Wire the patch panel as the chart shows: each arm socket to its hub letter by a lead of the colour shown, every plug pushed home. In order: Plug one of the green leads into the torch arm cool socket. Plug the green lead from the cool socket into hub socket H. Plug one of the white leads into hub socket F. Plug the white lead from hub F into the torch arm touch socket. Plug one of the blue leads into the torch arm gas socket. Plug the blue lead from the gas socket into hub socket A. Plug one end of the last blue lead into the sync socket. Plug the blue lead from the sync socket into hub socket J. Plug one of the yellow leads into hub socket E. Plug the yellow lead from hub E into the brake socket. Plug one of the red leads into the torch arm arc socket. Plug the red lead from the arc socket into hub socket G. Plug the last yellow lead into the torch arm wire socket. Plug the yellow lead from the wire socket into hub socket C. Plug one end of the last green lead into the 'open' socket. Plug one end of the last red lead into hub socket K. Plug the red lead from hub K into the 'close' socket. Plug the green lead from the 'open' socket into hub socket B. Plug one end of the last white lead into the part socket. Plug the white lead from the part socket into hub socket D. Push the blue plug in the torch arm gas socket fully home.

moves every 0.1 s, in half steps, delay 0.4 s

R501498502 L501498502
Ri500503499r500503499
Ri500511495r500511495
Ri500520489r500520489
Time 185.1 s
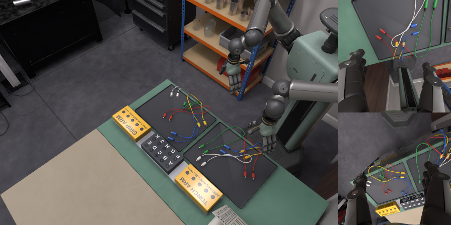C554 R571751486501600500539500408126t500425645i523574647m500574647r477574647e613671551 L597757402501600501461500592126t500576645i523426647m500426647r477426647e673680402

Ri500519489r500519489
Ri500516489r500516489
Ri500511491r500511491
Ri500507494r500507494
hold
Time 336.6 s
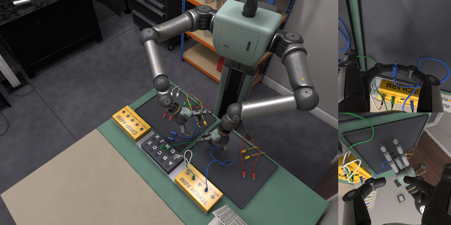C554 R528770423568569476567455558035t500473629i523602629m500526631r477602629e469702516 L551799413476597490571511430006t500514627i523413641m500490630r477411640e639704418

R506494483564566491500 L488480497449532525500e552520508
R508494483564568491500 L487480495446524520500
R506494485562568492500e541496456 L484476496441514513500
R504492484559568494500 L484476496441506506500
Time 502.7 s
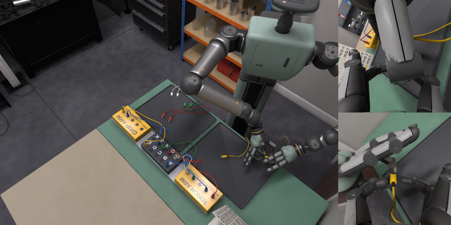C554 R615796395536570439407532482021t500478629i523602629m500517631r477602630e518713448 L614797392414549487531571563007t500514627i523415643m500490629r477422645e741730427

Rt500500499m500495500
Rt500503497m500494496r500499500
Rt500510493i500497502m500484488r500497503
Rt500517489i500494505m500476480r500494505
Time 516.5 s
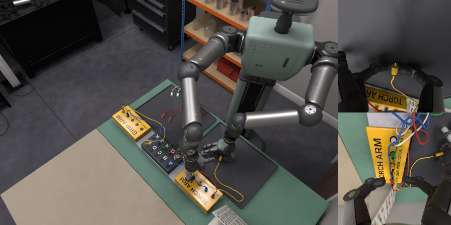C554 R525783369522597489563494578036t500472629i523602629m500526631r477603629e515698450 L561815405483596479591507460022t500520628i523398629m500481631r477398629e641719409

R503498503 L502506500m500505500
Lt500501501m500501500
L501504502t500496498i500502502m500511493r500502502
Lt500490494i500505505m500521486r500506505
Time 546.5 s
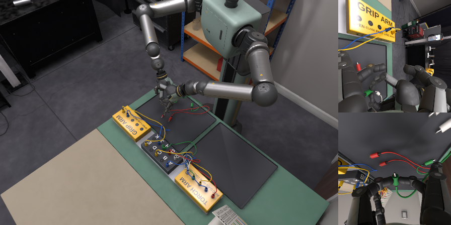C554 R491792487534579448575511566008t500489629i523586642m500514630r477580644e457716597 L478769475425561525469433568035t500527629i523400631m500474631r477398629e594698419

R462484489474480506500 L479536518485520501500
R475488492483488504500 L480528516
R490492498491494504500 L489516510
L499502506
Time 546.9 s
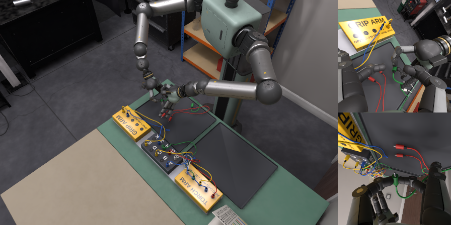C554 R478786482545564438554536576007t500489630i523586642m500514630r477579645e456717600 L481772475433568531503461592035t500527629i523400631m500474631r477398629e592695420

R505498503498500500500
hold
hold
R500498502
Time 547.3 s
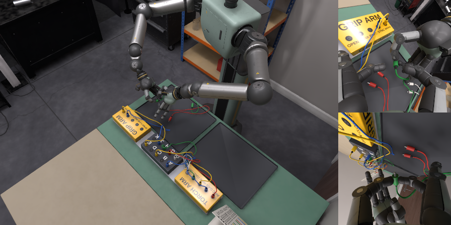C554 R474785481547560436548543576007t500489630i523586642m500514630r477579645e456717600 L478776476434569532506463593035t500527629i523400631m500474631r477398629e587697420

L499500504
L499498504
hold
hold
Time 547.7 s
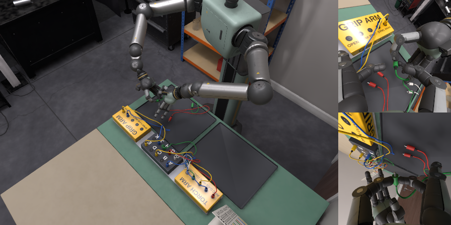C554 R474785481548559435549544576007t500489630i523586642m500514630r477579645e457717600 L478776476434568532506463593035t500527629i523400631m500474631r477398629e587696420

hold
R479498511489506502500
R455496524479512503500 L497498505
R435494538470516505500e501524572 L475498517
R426494542465518508500 L454498528
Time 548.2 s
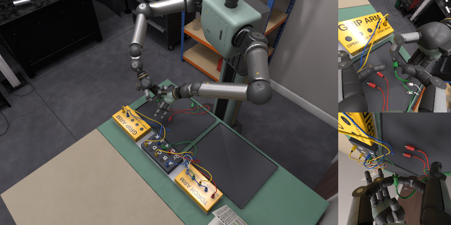C554 R474785481548559435549544576007t500489630i523586642m500514630r477579645e457717600 L477776477434568532506463593035t500527629i523400631m500474631r477398629e586696420

R429496539468518507500 L436500536498500500500e419490520
R441496533472516506500 L425498540e409488528
R458496523478510505500 L429498539e417492529
R474498514485508503500 L443498534
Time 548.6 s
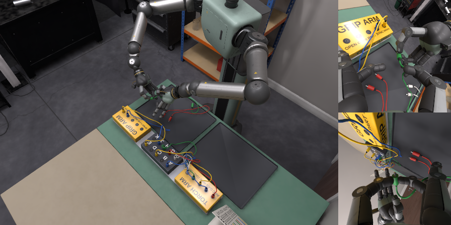C554 R461784487537547420554559560007t500489630i523586642m500514630r477579645e457722615 L472776479434568532506463593035t500527629i523400631m500474631r477398629e580696422

R490498506 L459496523500500502500
L476498515
R504498499500500502500 L490498508
hold
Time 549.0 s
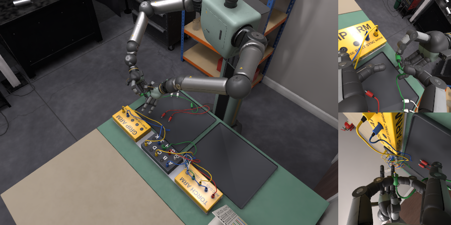C554 R450783492528534410557570544007t500489630i523586642m500514630r477579645e459728624 L456776487435569531506463593035t500527629i523400631m500474631r477398629e563694428

L502498500
hold
hold
hold
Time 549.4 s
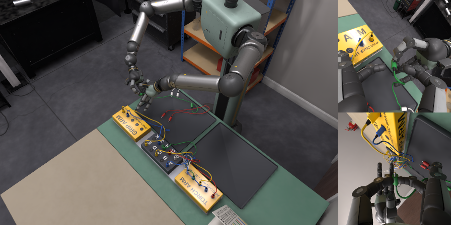C554 R450783492528533410556570543007t500489630i523586642m500514630r477579645e459728624 L453776489434569531506463593035t500527629i523400631m500474631r477398629e559695429

hold
L504498499
hold
L504498499
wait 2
L501512504498496500500t500497500i500498498m500502500
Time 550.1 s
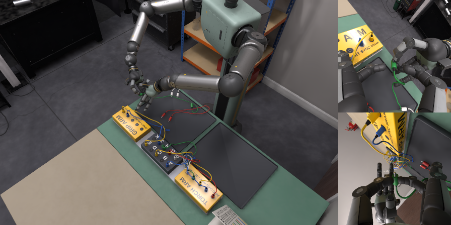C554 R450783492527533410556570543007t500489630i523587642m500514630r477579645e459728624 L453776489434568531506463593035t500527629i523400631m500474631r477398629e559695429

L500526508496494499500t500493500m500505500
R502498500 L498528510496494501500t500494500m500505500
L495524511496494501500m500505500
L496514507i500497497m500505500
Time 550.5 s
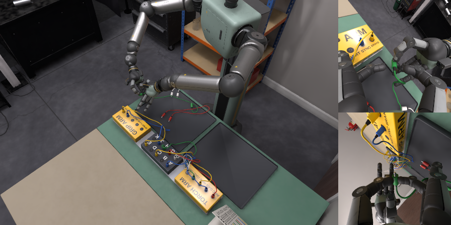C554 R450783492528533410556570543007t500489630i523587642m500514630r477579645e459728624 L453776489434568531505464593035t500527629i523400631m500474631r477398629e558695429

L499508504500498500500t500498500m500505500
Lt500498500m500505500
Lt500497500m500505500
Lt500496500m500505500
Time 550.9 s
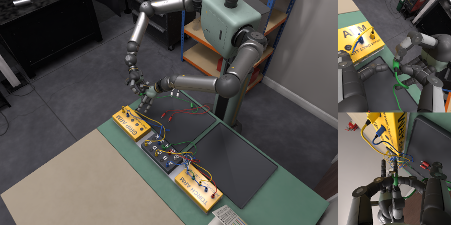C554 R450783492527533410557570543007t500489630i523587642m500514630r477579645e459728624 L452782491433569526501466594024t500522629i523401632m500480631r477398629e555698431

Lt500496500m500505500
Lt500496500m500505500
Lt500501500m500505500
Lt500497497i500497497m500506496r500501501
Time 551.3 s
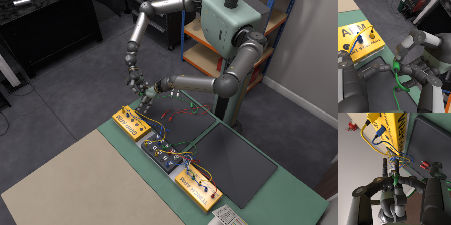C554 R450783492528533410556570543007t500489630i523587641m500514630r477579645e459728624 L452783491433569525501466594016t500520629i523401632m500486631r477398629e555698431

Lt500489493i500499499m500516488r500505504
Lt500483488i500502502m500524480r500506505
L501498502t500482488i500505504m500525479r500506505
Lt500481489i500506504m500527479r500506505
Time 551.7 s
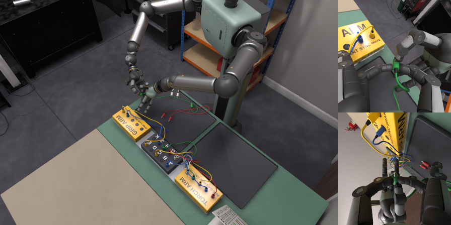C554 R450783492528533410556570543007t500489630i523587641m500514630r477579645e459728624 L452783491433569525501466594010t500518629i523401633m500490631r477398629e555698431

Li500506504r500507505
Rt500519485i500503498 Li500505503m500528478r500507504
Rt500513489i500504497m500478485r500506497 Li500507504r500507504
Rt500500496i500508494m500493495r500514492 Li500507504m500528477r500507504
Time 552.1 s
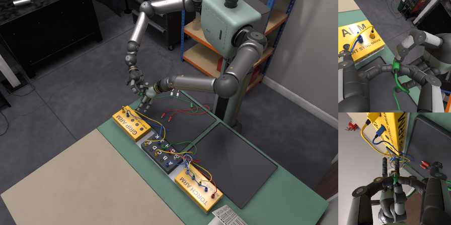C554 R450783492527533410557570543007t500489630i523587641m500514630r477579645e459728624 L452783491433569525501466594008t500516628i523407637m500490630r477405635e554698431

Rt500491499i500514490m500504500r500518489 Li500507504r500507504
Rt500490499m500506500r500516489 Li500505503r500507504
R502496500t500490500m500508501r500512491 Li500504502r500507503
Rt500495500i500507494m500504501 L502498500
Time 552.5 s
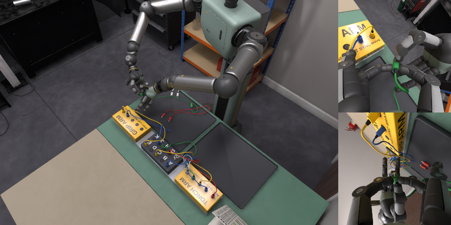C554 R450783492527533410557570543008t500488630i523588641m500514630r477584642e459728624 L452783491433569525501466594008t500515629i523414641m500490631r477413640e554698431

Rt500499500i500504496
Li500502500
Rm500499500
hold
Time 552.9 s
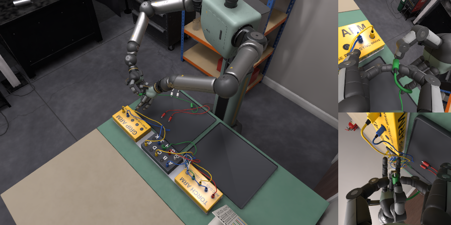C554 R450783492527533410556570543023t500479629i523600632m500520630r477602630e459728624 L452783491433569525501466594008t500515629i523420644m500490631r477422645e554698431

hold
R501498502
R498496510
R492494523 L504498501
R481490543 L513492497
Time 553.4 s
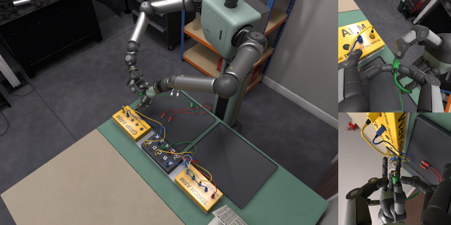C554 R450783492528533410556570543022t500479629i523602629m500519631r477603629e459728624 L452783491433569525501466594008t500515629i523422645m500490631r477423645e554698431

R475486554 L522486493500498498500
R485490537 L517490481513486489500
R503496513502500499500 L506498468526472479500
R532506497513506491500 L500506457534462469500
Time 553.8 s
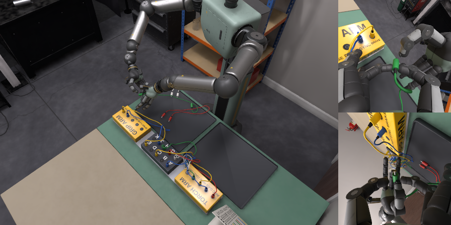C554 R448782497527533410557570543022t500479629i523602629m500519631r477603629e460727628 L453783491433569525501466594008t500515629i523422644m500490631r477423645e555698431

R561514494527512482500 L498508450540452462500
R590520495539518476500 L498506448538446462500
R606524495545522474500 L500506449536444461500t500483489i500501501m500529476e484500508
R612526494548526472500 L500506449534444461500e479500511
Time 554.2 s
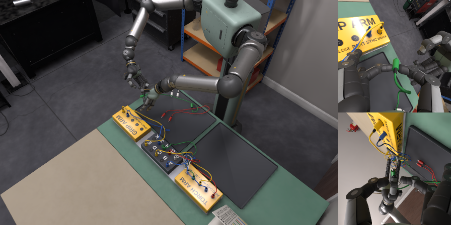C554 R448782501527536411560567545022t500479629i523603629m500519631r477603629e460726632 L454782484439575525477453585008t500515629i523422644m500490631r477423645e558697429

R615526493548530472500 L499506446532442460500e476502513
R613528492547534476500 L499506446530440462500
R613528492546536478500 L496506448525438463500
R613526492543540482500e491488385 L498506448523438462500
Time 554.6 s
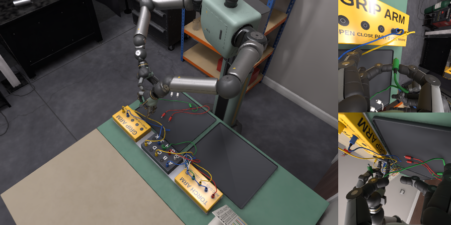C554 R470788500522558422578537550022t500479629i523603629m500519631r477603629e459723629 L454784473452584525432447551008t500515629i523422645m500490631r477423645e556698431

R615526493545542484500 L498508448521436462500
R613526492544544486500 L498508448517434463500
R611526492542544487500 L498510448513434462500
R600524493537542490500 L498514456510442467500
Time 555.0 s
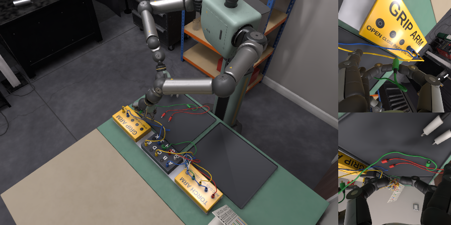C554 R491794499516576438592511537022t500479629i523603629m500519631r477603629e457723617 L453786462465590524408462508008t500515629i523423645m500490631r477423645e552699433

R585520498530538495500 L498516467506454475500
R564512499523528497500e546478402 L501522480504470484500
R541508502515518499500e529466437 L502524492500486492500
R520504503506510499500e515480471 L502516499
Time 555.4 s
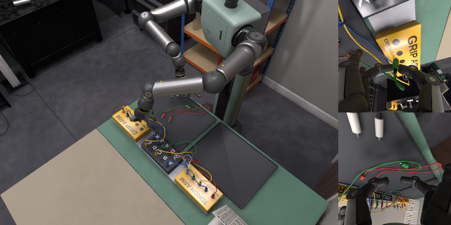C554 R517801497508592463600493503022t500479629i523603629m500519631r477603629e463722577 L453789450481596523411493454008t500515629i523423645m500490631r477423645e539702442

hold
R501498502
hold
hold
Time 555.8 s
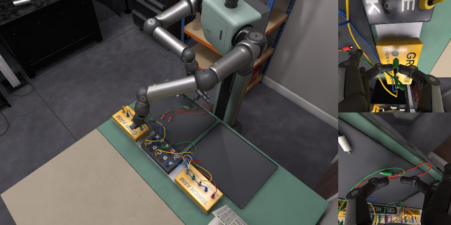C554 R527803497503596473599493486022t500479629i523603629m500519631r477603629e470717562 L453794446486597522419502441008t500515629i523423645m500490631r477423645e534705448

hold
L503498505
Lm500529475
hold
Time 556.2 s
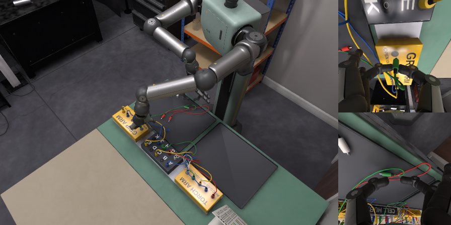C554 R527803497504596473599492486022t500479629i523603629m500519631r477603629e471717562 L452794446486597522419501442008t500515629i523423645m500490631r477423645e534705448

hold
L507504506501500496500
L509510506500500492500
L505510505499500494500
L503510505
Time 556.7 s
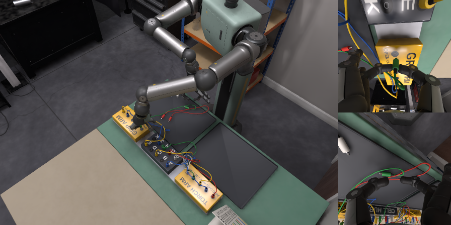C554 R527803497504596473599492486022t500479629i523603629m500519631r477603629e471717562 L452794446486597522419501442008t500515629i523423645m500490631r477423645e534705447

L502510507
R501498502 L502506507
L501504504
L503506503
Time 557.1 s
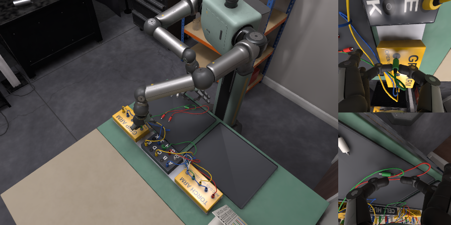C554 R527803497504596473599492486022t500479629i523603629m500519631r477603629e471717562 L453796447490597522419505442008t500515629i523423645m500490631r477423645e531706451

hold
hold
hold
L503510503
